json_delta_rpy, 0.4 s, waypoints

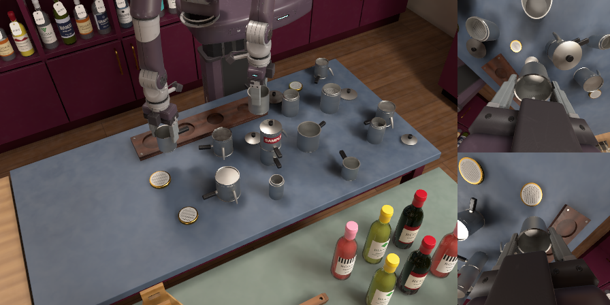R 291 -432 973, 1 0 -100, -77 -63 0, 61. L 326 -115 1036, 1 0 -100, 73 -68 0, 69. Base. Camera 1330 -653 1972, -63 26 -73, 43 90 -5

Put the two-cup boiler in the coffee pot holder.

{"right": {"position": {"x": 0.1, "y": 0.2, "z": 0.1}, "rotation": {"roll": 0.1, "pitch": -0.1, "yaw": 0.0}, "grip": 0.54}, "left": {"position": {"x": -11.7, "y": -15.1, "z": -60.6}, "rotation": {"roll": -0.1, "pitch": 0.2, "yaw": -2.2}, "grip": 0.64}}
